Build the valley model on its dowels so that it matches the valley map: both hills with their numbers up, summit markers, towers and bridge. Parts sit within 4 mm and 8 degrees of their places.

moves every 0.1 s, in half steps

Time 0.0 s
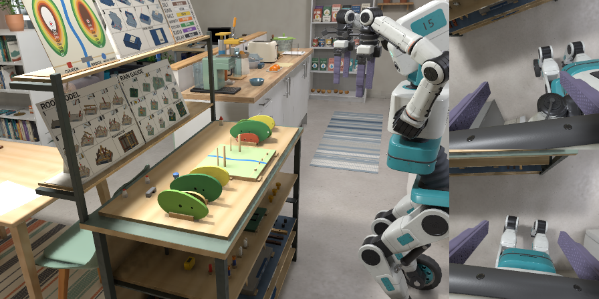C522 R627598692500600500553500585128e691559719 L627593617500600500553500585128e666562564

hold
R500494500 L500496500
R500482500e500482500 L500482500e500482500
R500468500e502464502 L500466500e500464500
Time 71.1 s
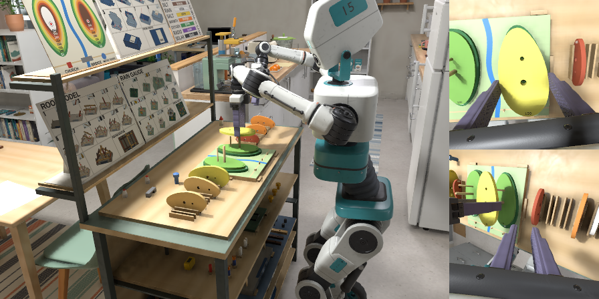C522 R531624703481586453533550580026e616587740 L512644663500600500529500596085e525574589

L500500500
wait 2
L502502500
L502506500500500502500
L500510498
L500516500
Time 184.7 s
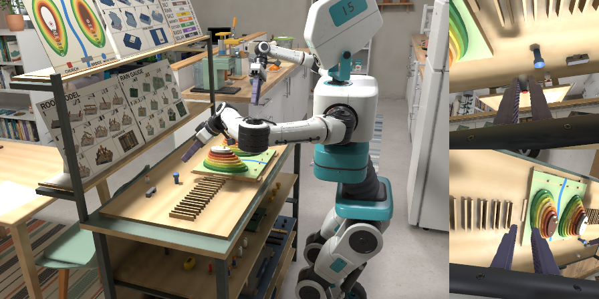C522 R531624703482587453468450420026e615588741 L459648608438574525463500407017e516595516

L591474547
L589474546
L589474548
L587474548
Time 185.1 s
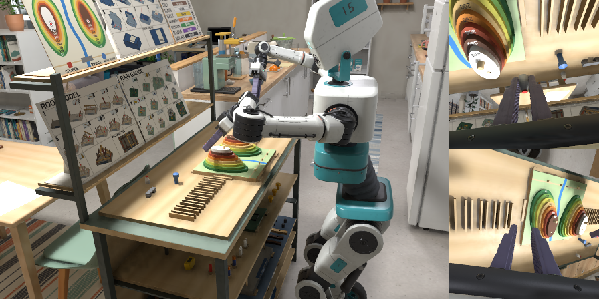C522 R531624703482587453468450420026e615588740 L479642618438574525462500407017e513590525

L583476545
L569486537
L550496527
L530502515
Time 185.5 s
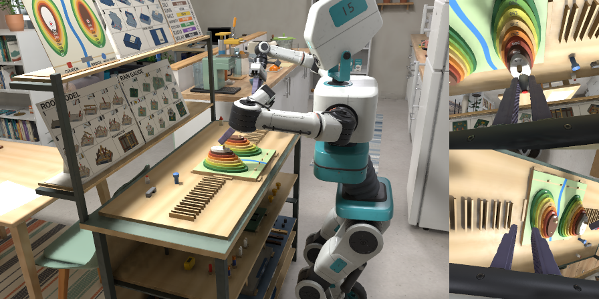C522 R531624703482587453468450420026e615588740 L492639625438574525462500407017e511586536

L513504506
L504504503
hold
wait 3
L498502500
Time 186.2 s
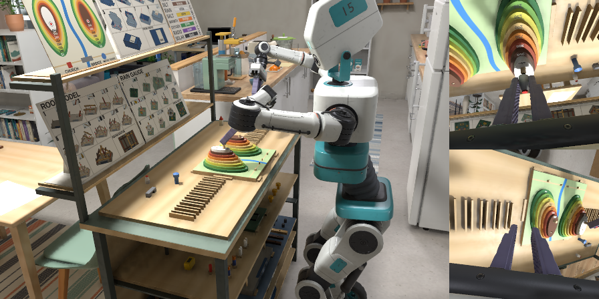C522 R531624703482587453468450420026e615588740 L493640626438574525462500407017e511586538

L498506500
L498512500
L500516500e499500504
L500516500
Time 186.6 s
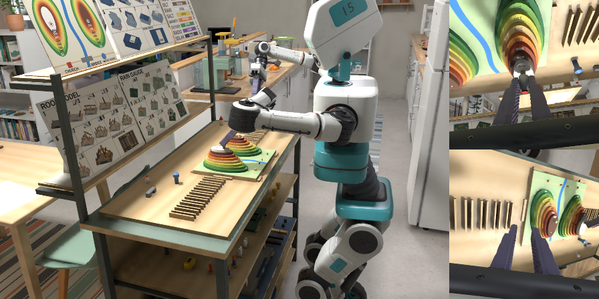C522 R531624703482587453468450420026e615588741 L493642626438574525462500407017e511587538

L500516500
L500512500500500500515
hold
L500502500
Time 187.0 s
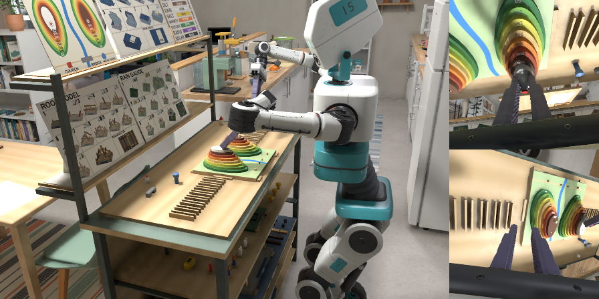C522 R531624703482587453468450420026e615588741 L493644626438574525462500407021e510588538

hold
L500498500
L500486500
L500472500498500500500
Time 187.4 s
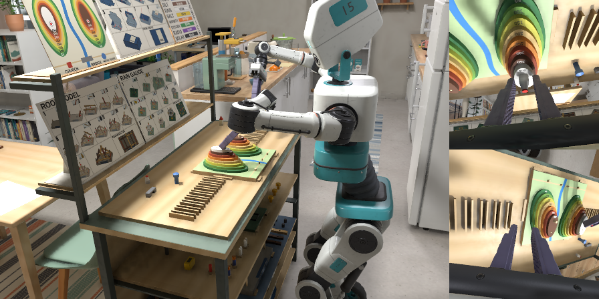C522 R531624703482587453468450420026e615588741 L493643626438574525462500407032e510587538

L494456497498500498500
L487446496
L466460488499500496500
L445484480497500493500
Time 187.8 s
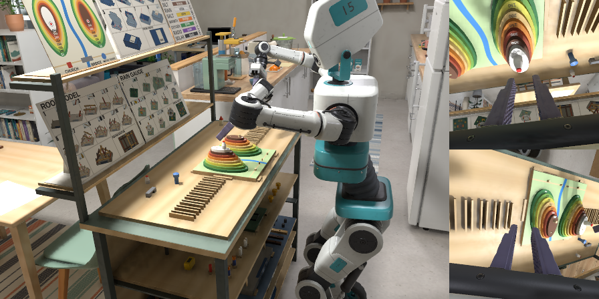C522 R531624703482587453468450420026e615588741 L489633624440576524462500407032e512583535

L425510474497500493500
L412528470499500496500
L408536467499500496500e504526466
L408536467499500496500e504518476
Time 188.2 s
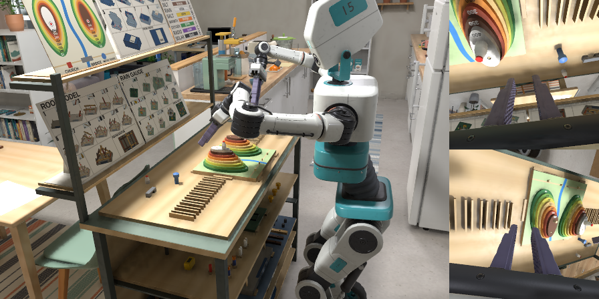C522 R531624703482587453468450420026e615588741 L471638618444579523462500407032e513588528

L408536467499500496500
L408536467499500496500
L406536467497500495500
L408536467
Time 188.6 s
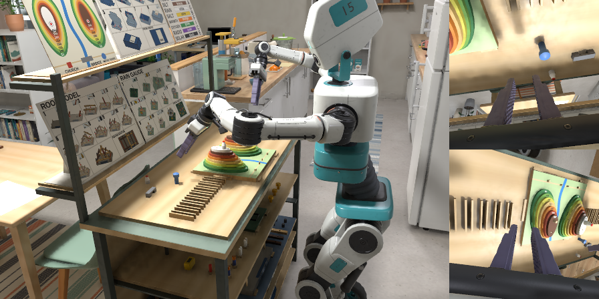C522 R531624703482587453468450420026e615588741 L450646610447582521462500407032e512593526

L410536470499500496500
L410536472499500496506
L419536475498500498500
L432534482498500498500
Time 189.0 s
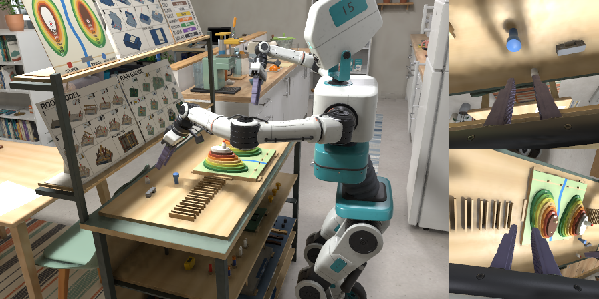C522 R531624703482587454468450420026e615588741 L430655604450584520462500407032e510598531

L455524490
L476518498
L489508502
hold
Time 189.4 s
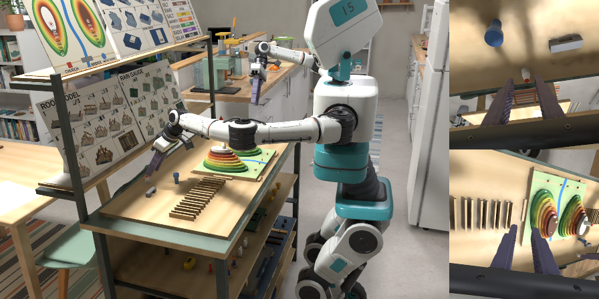C522 R531624703482587453468450420026e615588740 L424659602451585520462500407038e509601535

hold
hold
L494506499500498500500
L488514500
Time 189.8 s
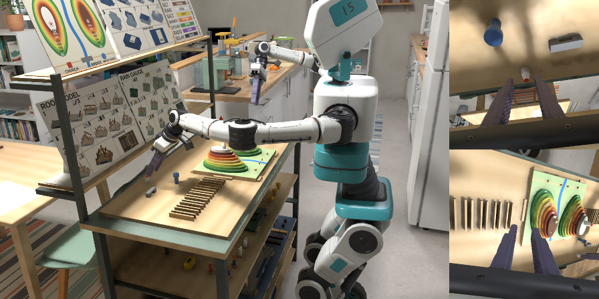C522 R531624703482587453468450420026e615588741 L423659602450585520463500407038e509601536

L481526503
L479532506
L479534506
L482530507500500500500
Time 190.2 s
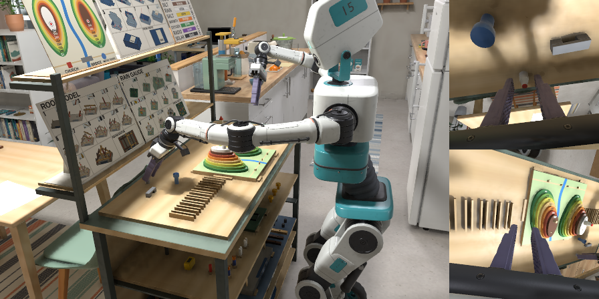C522 R531624703482587453468450420026e615588741 L419666603451585519463500407038e509604541

L487520506
L493512503
L498504502
hold
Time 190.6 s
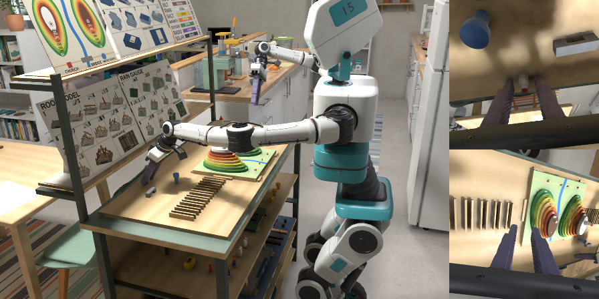C522 R531624703482587453468450420026e615588741 L417669604451585519463500407038e508606544

hold
L500500500500500500462
hold
hold
hold
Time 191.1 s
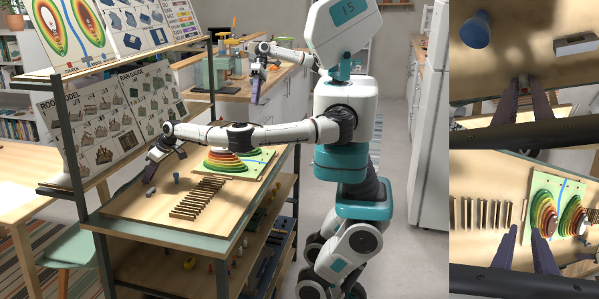C522 R531624703482587453468450420026e615588741 L417669604451585519463500407017e508606544

hold
hold
R500500502
R494504511504504499500 L504494503
R485510526508506499500 L509486506
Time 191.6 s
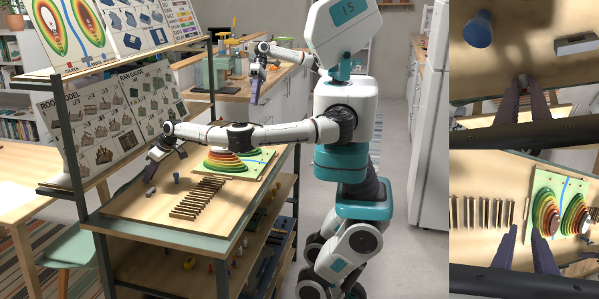C522 R530625705481588456466452419026e615588740 L417668604451585519463500407017e508606544

R473518546512510500500 L525478517
R464528565518514499500 L543474530
R456532577525516498500 L564476540
R453534583527518499500 L579476549e502474486
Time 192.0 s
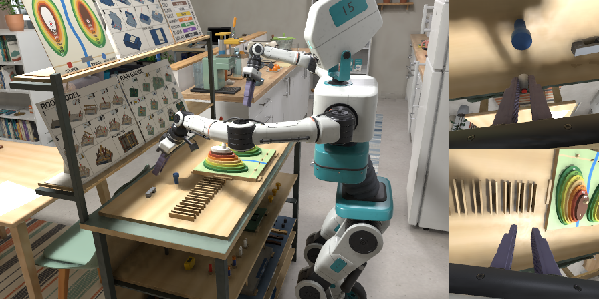C522 R521631720478593471457464417026e610587740 L429663612450585520463500407017e509602540

R452536585526518501500 L584478554e500470500
R452536587526518501500 L585476556e501474506
R450536587526520503500e465492490 L585476556e499482514
R450536587528520503500 L585478556e498486522
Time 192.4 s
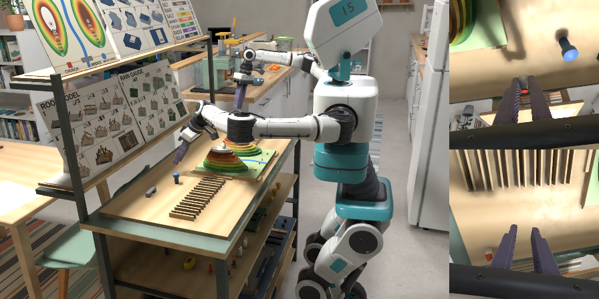C522 R510639739476597493445480419026e602586737 L448657624450585519463500407017e509597541

R450532587528518503500 L585476556e499478526
R452536587526518503513 L585478556e500478535
R452536587526518505500 L583476556
R453534581525518507500 L585476556
